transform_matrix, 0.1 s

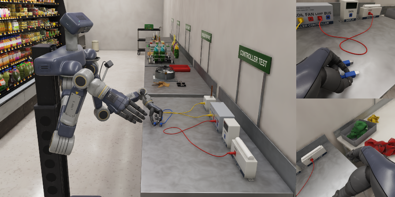R 383 -446 317, 58 52 -63, 59 -80 -11, 96, tips 15 -12 123, 21 106 124, 4 106 125, -13 107 122, -28 104 102. L 488 152 15, -11 -65 -75, -97 24 -7, 2, tips 16 -34 124, 16 -57 125, 6 -44 68, -10 -40 61, -21 -40 55. Base. Camera 424 -1540 706, 1 95 -30, 100 -1 1
right matrix: 0.555 0.593 0.583 0.383 0.311 -0.798 0.516 -0.446 0.771 -0.105 -0.628 0.317; gripper: 0.096; thumb: 0.015 -0.012 0.123; index: 0.021 0.106 0.124; middle: 0.004 0.106 0.125; ring: -0.013 0.107 0.122; little: -0.028 0.104 0.102
left matrix: -0.227 -0.968 -0.105 0.488 -0.722 0.240 -0.649 0.152 0.654 -0.071 -0.753 0.015; gripper: 0.002; thumb: 0.016 -0.034 0.124; index: 0.016 -0.057 0.125; middle: 0.006 -0.044 0.068; ring: -0.010 -0.040 0.061; little: -0.021 -0.040 0.055
base: 0.000 0.000 0.000

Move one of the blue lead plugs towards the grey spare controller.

right matrix: 0.556 0.593 0.582 0.383 0.310 -0.798 0.517 -0.446 0.771 -0.106 -0.628 0.317
left matrix: -0.228 -0.968 -0.105 0.488 -0.722 0.240 -0.649 0.152 0.653 -0.072 -0.754 0.015; gripper: 0.000; thumb: 0.016 -0.042 0.121; index: 0.017 -0.048 0.122; middle: 0.006 -0.044 0.066; ring: -0.010 -0.041 0.057; little: -0.021 -0.040 0.053
